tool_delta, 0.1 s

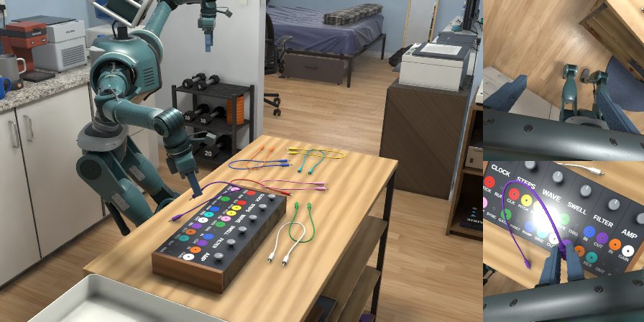R -116 650 1266, 30 95 8, 24 0 -97, 11. L -133 468 2250, 0 100 0, -4 0 -100, 110. Base. Camera 1621, 0 41 91, 100 -1 0

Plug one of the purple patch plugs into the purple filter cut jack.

R499537497489518526489
